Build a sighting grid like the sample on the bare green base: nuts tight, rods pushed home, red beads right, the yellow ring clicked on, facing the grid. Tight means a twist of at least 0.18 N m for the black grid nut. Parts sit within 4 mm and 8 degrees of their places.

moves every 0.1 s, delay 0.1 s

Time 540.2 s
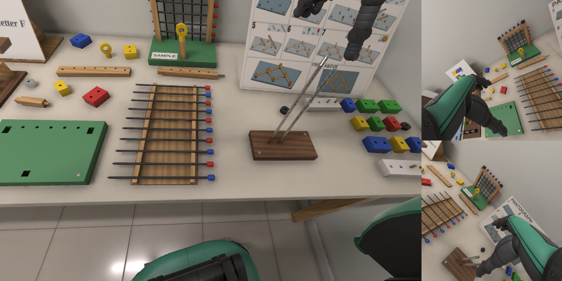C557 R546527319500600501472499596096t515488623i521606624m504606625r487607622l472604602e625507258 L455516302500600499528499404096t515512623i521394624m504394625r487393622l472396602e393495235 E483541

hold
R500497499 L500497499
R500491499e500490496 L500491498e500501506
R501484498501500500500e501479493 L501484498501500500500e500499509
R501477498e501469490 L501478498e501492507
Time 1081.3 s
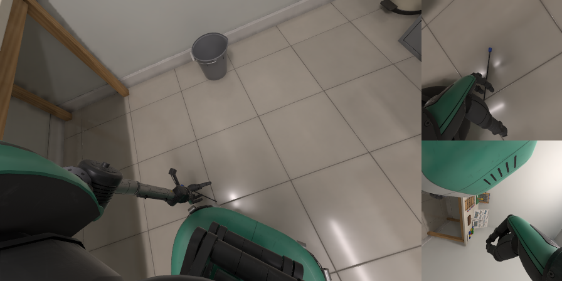C566 R522453285447550568417487446000t514538623i519549625m506544568r490541560l479540555e582510262 L447720274566569530565427522096t515512623i521420625m504354609r488406622l467413610e417587262 E526543

hold
hold
hold
hold
B504504501
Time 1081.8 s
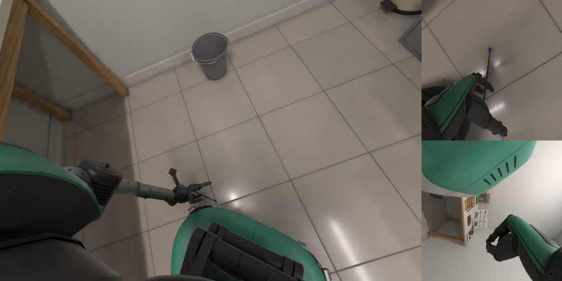C566 R522453285447550568417487446000t514538623i519549625m506544568r490541560l479540555e582510262 L447720274566569530565427522096t515512623i521420625m504354609r488406622l467413610e418587263 E526543

B511512503
B520521505
B524527506
Ri499501500 B523526505
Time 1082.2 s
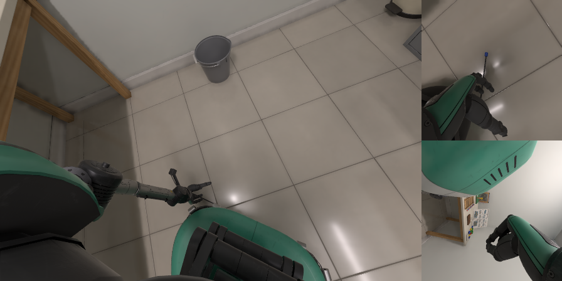C566 R523453285447550568417487446000t514538623i519549625m506544568r490541560l479540555e583511260 L447720274566569531565427522096t515512623i521420625m504354609r488406622l467413610e418587261 E526543

B516518504
hold
Ri500502500
Ri500502500
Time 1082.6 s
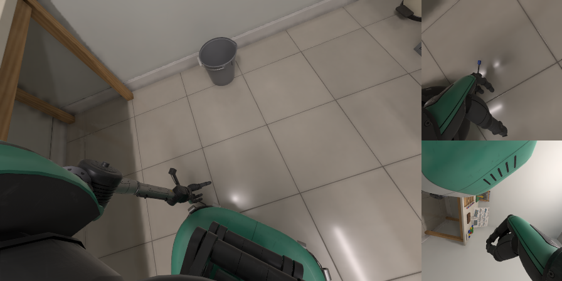C566 R522453285447551568417487445000t514538623i518549625m506544568r490541560l479540555e582510262 L447720273566569530565427522096t515512623i521420625m504354609r488406622l467413610e418587262 E526543

hold
Ri500502500
Ri500502500
Ri500502500
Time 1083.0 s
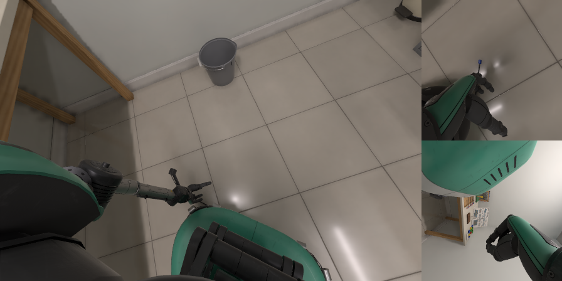C566 R522453285447550568417487446000t514538623i518549625m506544568r490541560l479540555e582510262 L447720274566569530565427522096t515512623i521420625m504354609r488406622l467413610e418587262 E526543

Ri500502500
Ri500502500
Ri500502500
Ri500502500
Ri500502500 L500505501
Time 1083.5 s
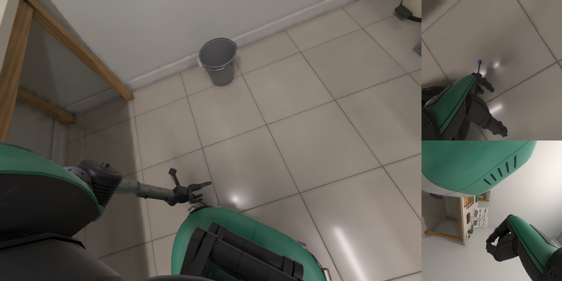C566 R522453285447550568417487446000t514538623i518549625m506544568r490541560l479540555e582510262 L447720274566569530565427522096t515512623i521420625m504354609r488406622l467413610e418587263 E526543

Ri500502500 L501512503
Ri500502500 L502516504
L501515502
L500512500
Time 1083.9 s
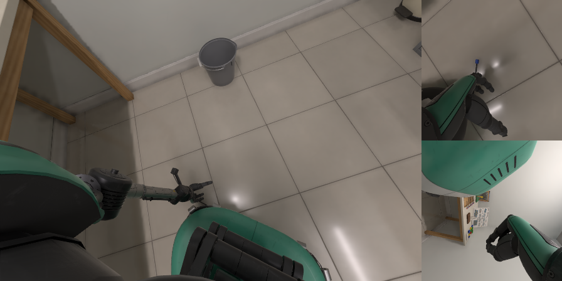C566 R522453285447550568417487446000t514538623i518549625m506544568r490541560l479540555e582510262 L447725275566568530565427522096t515512623i521420625m504354609r488406622l467413610e423590259 E526543

L498509498
L498507499
L498505498
L499503498
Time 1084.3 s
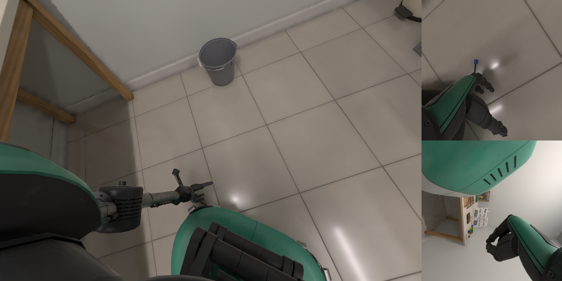C566 R522453285447550568417487446000t514538623i518549625m506544568r490541560l479540555e582510262 L447728275566568530565427522096t515512623i521420625m504354609r488406622l467413610e431594251 E526543

hold
hold
hold
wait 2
B496497507
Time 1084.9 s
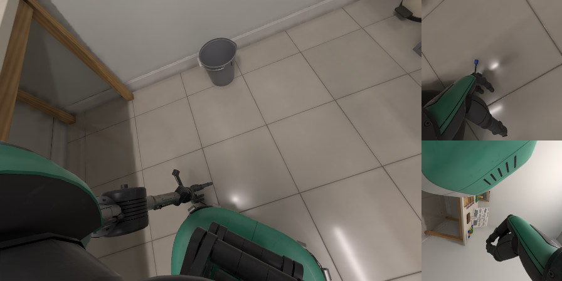C566 R522453285447550568417487446000t514538623i518549625m506544568r490541560l479540555e582510262 L447729274566569530565427522096t515512623i521420625m504354609r488406622l467413610e434595250 E526543

B488490521
B477481540
Ri500503500 B468474555
Ri500503500 Lm496497497 B463469564
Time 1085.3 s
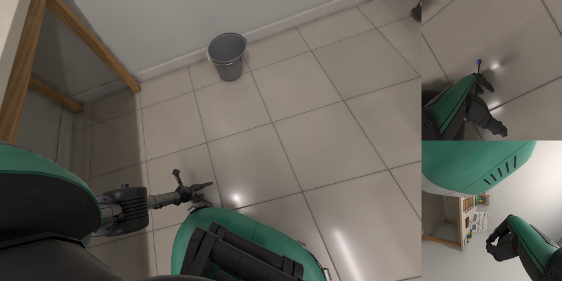C566 R522453285447551568417486445000t514538623i518549625m506544568r490541560l479540555e583510262 L447729274566569530566428522096t515512623i521420625m505355610r488406622l467413610e435595253 E526543

Lm498499499 B463469565
Ri500502500 Lm499500500 B467472558
L500500500m501501501 B474479545
B485487528
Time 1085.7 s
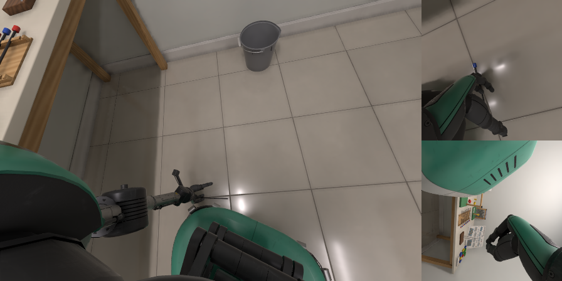C566 R522453285447550568417487446000t514538623i519549625m506544568r490541560l479540555e583511263 L447729275566568531565427522096t515512623i521420625m503354609r488406622l467413610e435595253 E526543

hold
Lm501500500
hold
hold
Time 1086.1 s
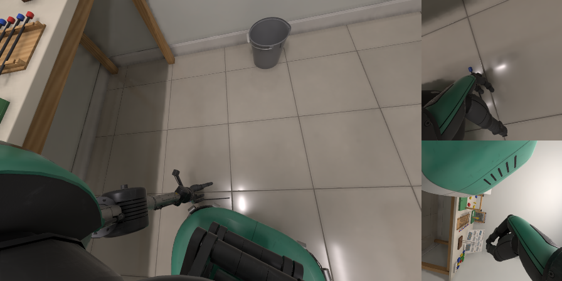C566 R523453285447551568417486446000t514538623i519549625m506544568r490541560l479540555e582510262 L447729274566569530565427522096t515512623i521420625m504354609r488406622l467413610e434595249 E526543

hold
hold
hold
hold
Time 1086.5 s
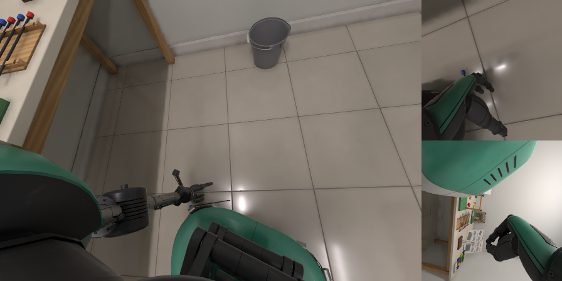C566 R522453285447550568417487446000t514538623i519549625m506544568r490541560l479540555e582510262 L447729274566569531565427522096t515512623i521420625m504354609r488406622l467413610e434595250 E526543

hold
hold
hold
hold
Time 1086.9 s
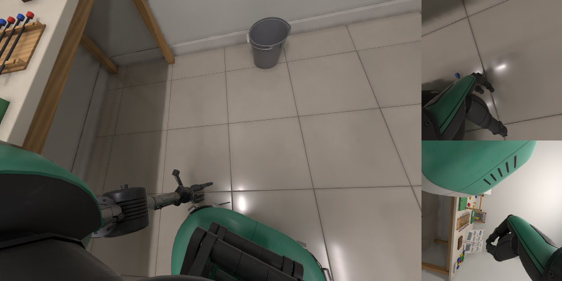C566 R522453285447550568417487446000t514538623i519549625m506544568r490541560l479540555e582510262 L447729274566568531565427522096t515512623i521420625m504354609r488406622l467413610e434595250 E526543

hold
hold
hold
hold
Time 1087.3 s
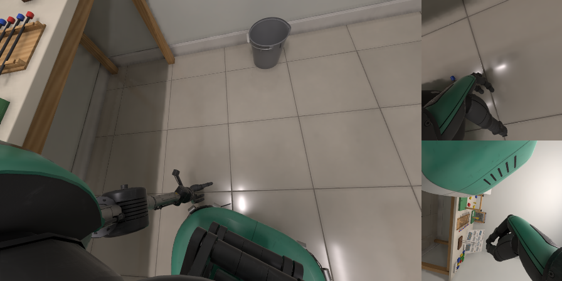C566 R522453285447550568417487446000t514538623i519549625m506544568r490541560l479540555e582510262 L447729274566569531565427522096t515512623i521420625m504354609r488406622l467413610e434595250 E526543

hold
hold
hold
hold
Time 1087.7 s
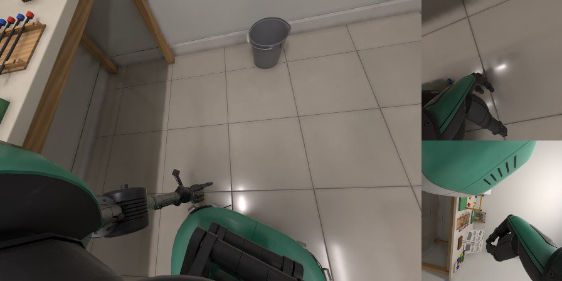C566 R522453285447550568417487446000t514538623i519549625m506544568r490541560l479540555e582510262 L447729274566569531565427522096t515512623i521420625m504354609r488406622l467413610e434595250 E526543

hold
hold
hold
hold
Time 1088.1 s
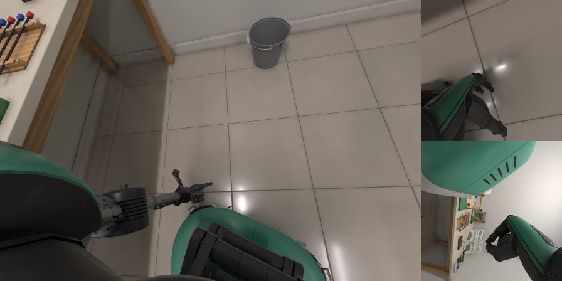C566 R522453285447550568417487446000t514538623i519549625m506544568r490541560l479540555e582510262 L447729274566569531565427522096t515512623i521420625m504354609r488406622l467413610e434595250 E526543

hold
hold
hold
hold
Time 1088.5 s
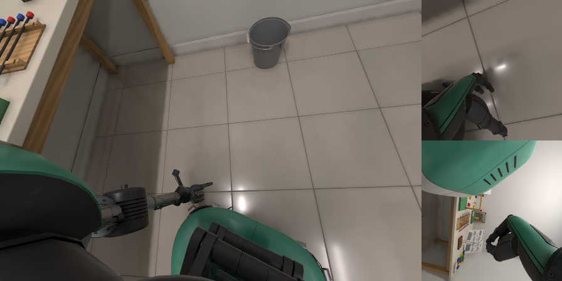C566 R522453285447550568417487446000t514538623i519549625m506544568r490541560l479540555e582510262 L447729274566569531565427522096t515512623i521420625m504354609r488406622l467413610e434595250 E526543

hold
hold
hold
hold
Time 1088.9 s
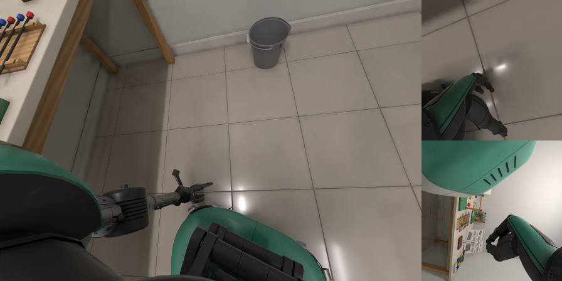C566 R522453285447550568417487446000t514538623i519549625m506544568r490541560l479540555e582510262 L447729274566569531565427522096t515512623i521420625m504354609r488406622l467413610e434595250 E526543

hold
hold
B498498500
B490492500
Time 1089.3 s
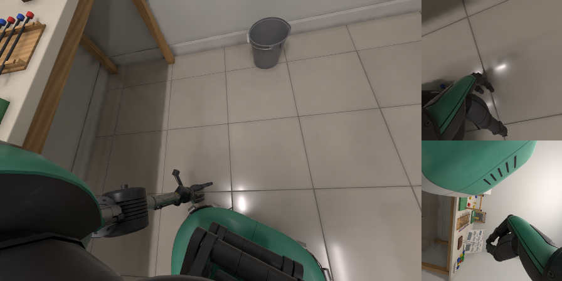C566 R522453285447550568417487446000t514538623i519549625m506544568r490541560l479540555e582510262 L447729274566569531565427522096t515512623i521420625m504354609r488406622l467413610e434595250 E526543

B478482500
Lm497499500 B467472500
Lm490497497 B460467500
Lm486498497 B460467500
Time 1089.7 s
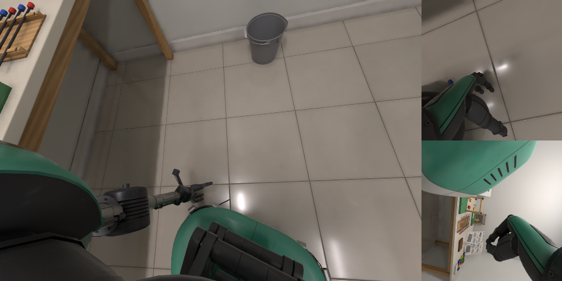C566 R522453285447551568417487445000t514538623i519549625m506544568r490541560l479540555e581510265 L446729274566569530566428522096t515512623i521420625m507354610r488406622l467413610e434595253 E526543

Lm494499498 B466471500
Lm502500500 B476479500
Lm507501502 B488490500
hold
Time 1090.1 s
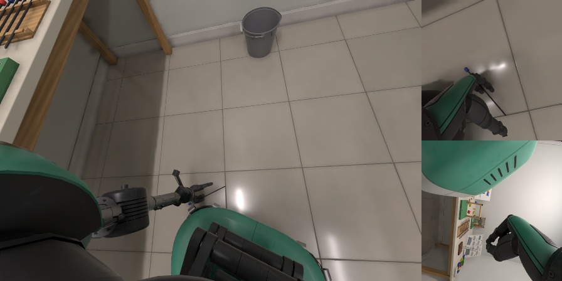C566 R523453285447550568417487446000t514538623i519549625m506544568r490541560l479540555e581511264 L446729275566569531565427521096t515512623i521420625m500353608r488406622l467413610e434596251 E526543

hold
hold
hold
Lm502499499
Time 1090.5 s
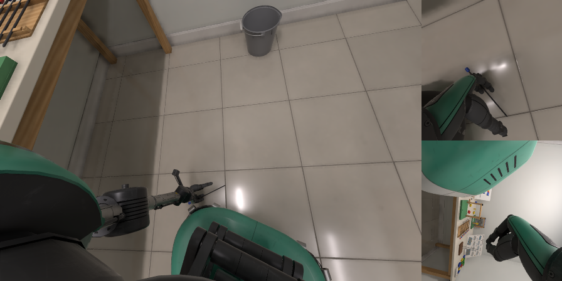C566 R522453285447550568417487446000t514538623i519549625m506544568r490541560l479540555e582510262 L446729274566569530566428522096t515512623i521420625m503355610r488406622l467413610e434595250 E526543

Ri500502500
hold
hold
Lm499500500
hold
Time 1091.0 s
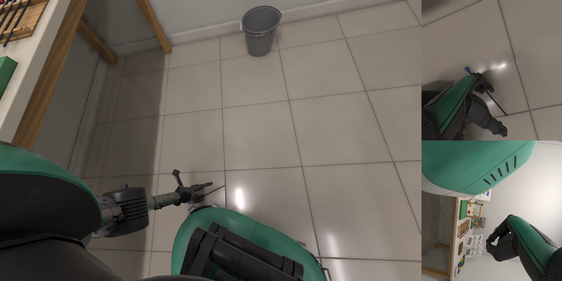C566 R522453285447550568417487446000t514538623i519549625m506544568r490541560l479540555e582510262 L447729274566569531565427522096t515512623i521420625m504354610r488406622l467413610e434595250 E526543

B499499499
B498497499
B497496498
B496495498
B495494497
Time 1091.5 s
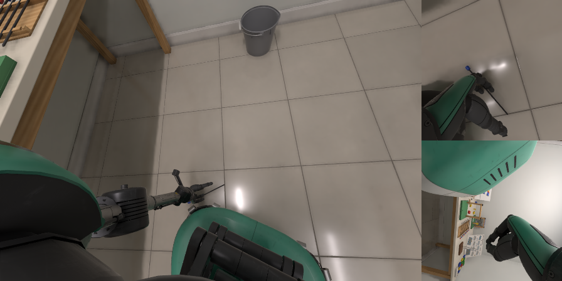C566 R522453285447550568417487446000t514538623i519549625m506544568r490541560l479540555e582510262 L447729274566569531565427522096t515512623i521420625m504354610r488406622l467413610e434595250 E526543

B495494497
B494493496
B494492495
B493492495
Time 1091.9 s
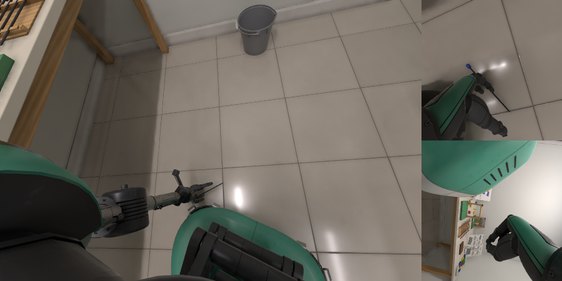C566 R522453285447550568417487446000t514538623i519549625m506544568r490541560l479540555e582510262 L447729274566569530565427522096t515512623i521420625m504354610r488406622l467413610e434595250 E526543

B493492496
B493491496
B494491496
B494492495
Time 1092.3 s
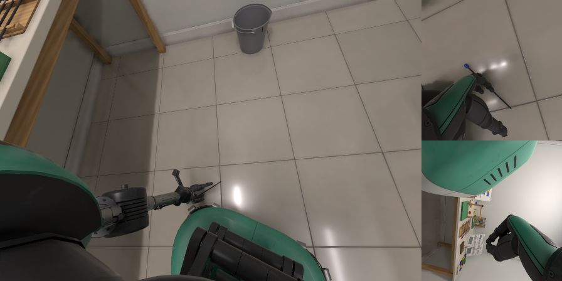C566 R522453285447550568417487446000t514538623i519549625m506544568r490541560l479540555e582510263 L447729274566568531565427522096t515512623i521420625m504354610r488406622l467413610e434595250 E526543

B493492495
B494492496
B494493497
B495494497
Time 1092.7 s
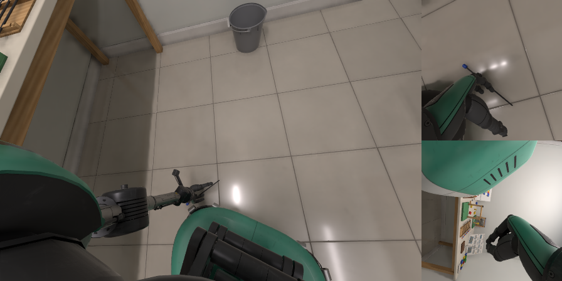C566 R522453285447550568417487446000t514538623i519549625m506544568r490541560l479540555e582511263 L447729275566568531565427522096t515512623i521420625m504354610r488406622l467413610e434596250 E526543

B496495497
B497496498
B497497498
hold
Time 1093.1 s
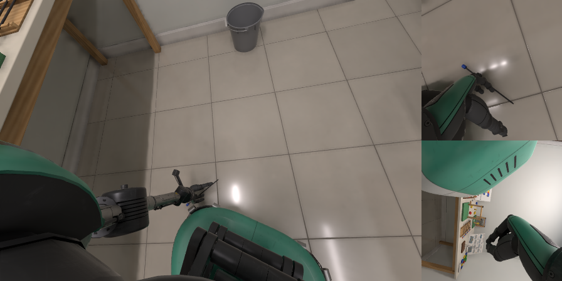C566 R522453285447550568417487446000t514538623i519549625m506544568r490541560l479540555e582510262 L447729274566569531565427522096t515512623i521420625m504354610r488406622l467413610e434595250 E526543

B499498499
Ri499502500 B496494497
B488484492
B478473486
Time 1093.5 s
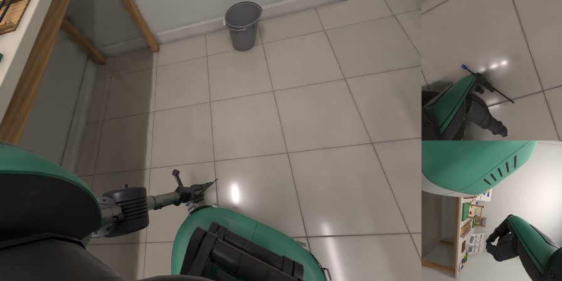C566 R522454285447551568417487446000t514538623i518549625m506544568r490541560l479540555e582510262 L446729274566569530566428522096t515512623i521420625m506355610r488406622l467413610e434595250 E526543

Lm494500499 B471465482
Ri500502500 Lm487502501 B468462480
Ri500502500 Lm488503502 B471465482
Ri500502500 Lm498500501 B479474486
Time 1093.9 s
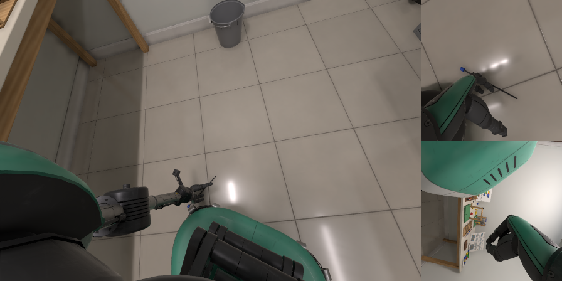C566 R523453285447550568417487446000t514538623i518549625m506544568r490541560l479540555e580510265 L447729275566569530566428522096t515512623i521420625m500355609r488406622l467413610e433596252 E526543

Ri500502500 Lm505500500 B489487492
Ri500502500
Ri500502500 Lm504499499
Ri500502500 Lm502499500
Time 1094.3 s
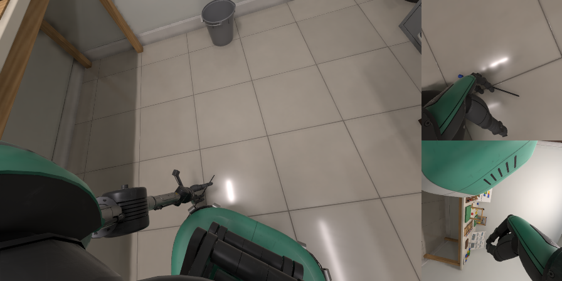C566 R522453285447550568417487446000t514538623i518549625m506544568r490541560l479540555e582510262 L447729274566569531565427522096t515512623i521420625m503355610r488406622l467413610e434595250 E526543

Ri500502500
Ri500502500 Lm502500500
Ri500502500 Lm501500500
Ri500502500
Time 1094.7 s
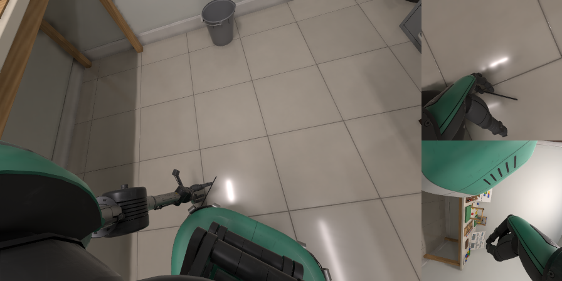C566 R522453285447550568417487446000t514538623i518549625m506544568r490541560l479540555e582510262 L447729275566569531565427522096t515512623i521420625m505355610r488406622l467413610e434595250 E526543

Ri500502500 Lm499500500
Ri500502500
Ri500502500
Ri500502500
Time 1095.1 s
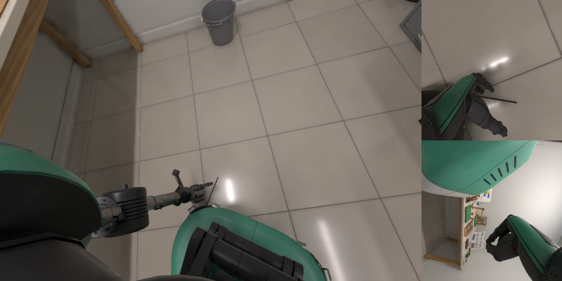C566 R522453285447550568417487446000t514538623i518549625m506544568r490541560l479540555e582510262 L447729274566568531565427522096t515512623i521420625m504355610r488406622l467413610e434595250 E526543

Ri500502500
Ri500502500
hold
hold
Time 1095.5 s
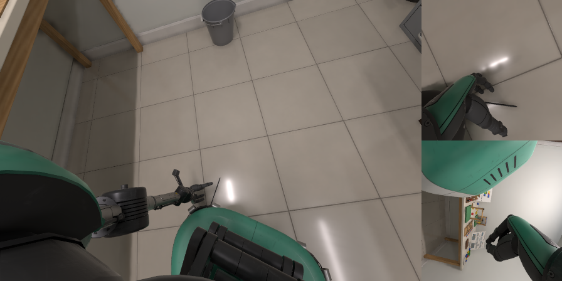C566 R522453285447550568417487446000t514538623i518549625m506544568r490541560l479540555e582510262 L447729274566569531565427522096t515512623i521420625m504355610r488406622l467413610e434595250 E526543

hold
B499493499
B498480498
B496464497
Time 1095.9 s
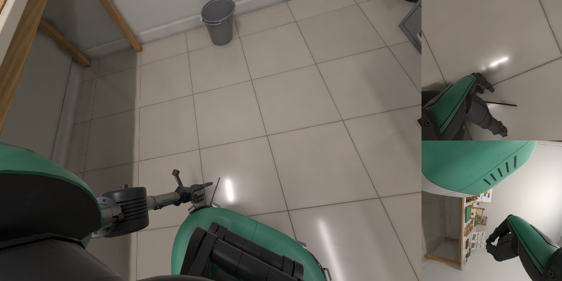C566 R522453285447551568417487446000t514538623i518549625m506544568r490541560l479540555e582510262 L447729274566569530566428522096t515512623i521420625m505355610r488406622l467413610e434595250 E526543

Lm495501501 B494451496
Lm492504503 B493444496
Lm490507505 B493443496
Lm493506504 B494450496
